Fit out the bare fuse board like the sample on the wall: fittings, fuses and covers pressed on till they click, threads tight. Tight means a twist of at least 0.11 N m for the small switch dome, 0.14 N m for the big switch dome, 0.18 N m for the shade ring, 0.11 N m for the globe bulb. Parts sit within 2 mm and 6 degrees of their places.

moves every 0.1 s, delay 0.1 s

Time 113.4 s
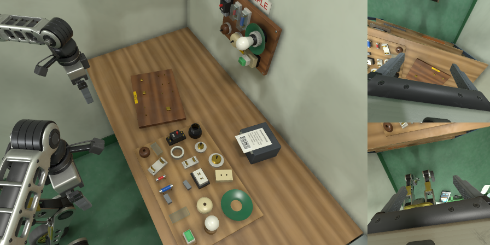C555 R435655311500600500553500415110e427613241 L416666398500600500448500585110e348623418

hold
B504500495
B513500481
B525499463
L503501500 B536498449
R502501499 L503501499 B542498440
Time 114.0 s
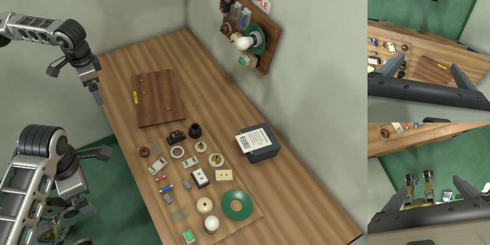C555 R444655306500600500544500410110e428613237 L434666394500600500456500590110e368623420

B543498438
B539498443
B532498453
B522499468
B509500486
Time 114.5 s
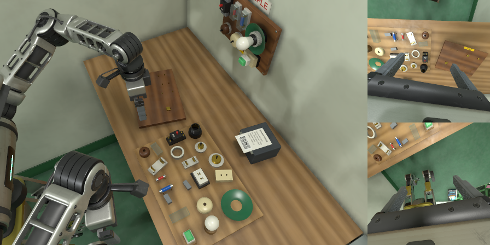C555 R460656293500600500525500403110e430613228 L467667381499600500475500597110e407623420

R498499501 L497499502
hold
hold
hold
hold
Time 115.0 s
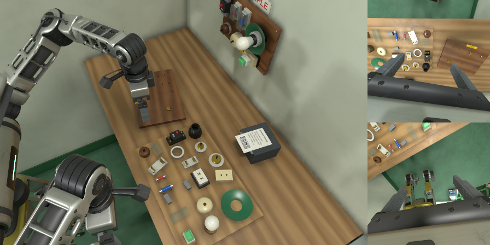C555 R459655293500600500525500403110e430613228 L466666381500600500475500597110e407623420

hold
B500500497
B500500485
B500500468
B500500453
R500500498 L501500498 B500500442
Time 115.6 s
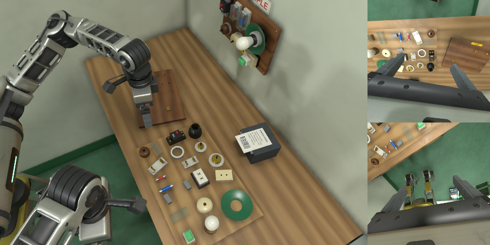C555 R457655285500600500517500401110e422613223 L472666372500600500484500599110e416623416

B500500436
B500500437
B500500443
B500500453
L500500501 B500500468
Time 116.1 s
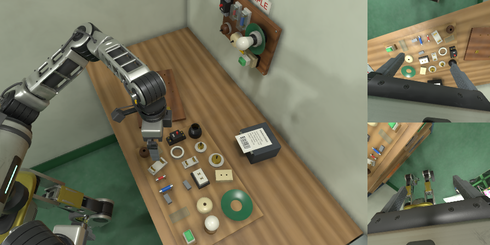C555 R447655265500600500496500400110e402613213 L480666347500600500505500600110e434623403

R500500501 B500500485
R501500502 L500500502
hold
hold
hold
